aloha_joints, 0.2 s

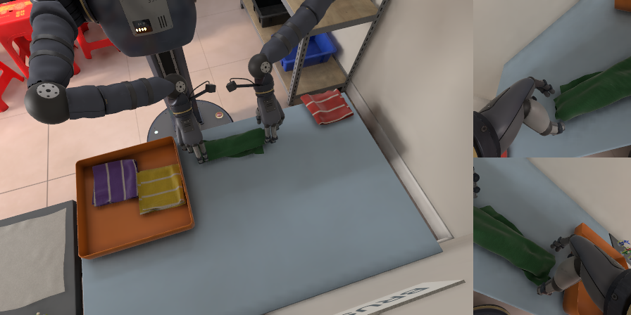R joints 89 9 -117 116 41 -81 122, 425 36 41, 0 4 -100, 100 -1 0, 88, tips 15 -5 125, 24 98 126, 6 98 125, -10 40 66, -21 39 59. L joints 71 72 -101 131 27 -62 85, 433 262 40, 0 -4 -100, -100 -8 1, 68, tips 15 -5 124, 24 -88 125, 6 -88 125, -10 -40 66, -21 -39 60. Torso joints 659. Base. Camera 900 44 847, -44 11 -89, 30 95 -3
[1.233, 1.253, -1.762, 2.295, 0.472, -1.080, 1.475, 0.70, 0.015, -0.005, 0.124, 0.024, -0.088, 0.125, 0.006, -0.088, 0.125, -0.010, -0.040, 0.066, -0.021, -0.039, 0.060, 1.550, 0.151, -2.038, 2.016, 0.718, -1.422, 2.123, 0.92, 0.015, -0.005, 0.125, 0.024, 0.098, 0.126, 0.006, 0.098, 0.125, -0.010, 0.040, 0.066, -0.021, 0.039, 0.059, 0.659, 0.000, 0.000, 0.000]

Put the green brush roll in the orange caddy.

[1.217, 1.245, -1.770, 2.280, 0.448, -1.067, 1.489, 0.70, 0.015, -0.006, 0.124, 0.024, -0.088, 0.125, 0.006, -0.088, 0.125, -0.010, -0.040, 0.065, -0.021, -0.039, 0.060, 1.507, 0.162, -2.027, 2.008, 0.684, -1.437, 2.107, 0.91, 0.015, -0.005, 0.125, 0.023, 0.098, 0.126, 0.006, 0.098, 0.125, -0.010, 0.041, 0.066, -0.021, 0.039, 0.059, 0.656, 0.000, 0.000, 0.000]
